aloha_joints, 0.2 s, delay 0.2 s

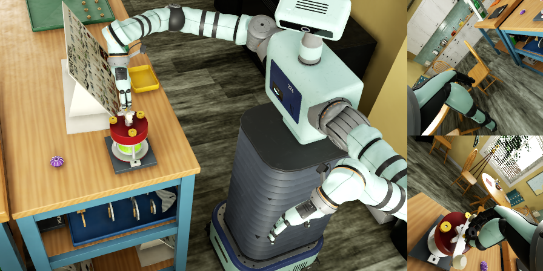R joints 86 56 -53 76 136 -91 -11, 582 -153 209, -1 0 -100, 24 97 0, 16, tips 13 25 104, 21 53 105, 5 55 105. L joints -26 83 64 123 120 -99 53, 356 448 249, 0 0 -100, -100 0 0, 81, tips 13 10 103, 18 -89 104, 3 -90 105. Torso joints 217. Base. Camera 841 877 1188, -32 -61 -73, -92 39 8
[-0.462, 1.451, 1.118, 2.148, 2.102, -1.725, 0.917, 1.00, 0.013, 0.010, 0.103, 0.018, -0.089, 0.104, 0.003, -0.090, 0.105, 1.495, 0.974, -0.918, 1.332, 2.371, -1.582, -0.186, 0.20, 0.013, 0.025, 0.104, 0.021, 0.053, 0.105, 0.005, 0.055, 0.105, 0.217, 0.000, 0.000, 0.000]

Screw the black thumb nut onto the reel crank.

[-0.462, 1.452, 1.117, 2.147, 2.101, -1.724, 0.917, 1.00, 0.013, 0.010, 0.103, 0.018, -0.089, 0.104, 0.003, -0.090, 0.105, 1.486, 0.976, -0.913, 1.338, 2.362, -1.570, -0.194, 0.02, 0.014, 0.041, 0.099, 0.019, 0.045, 0.102, 0.005, 0.047, 0.102, 0.217, 0.000, 0.000, 0.000]
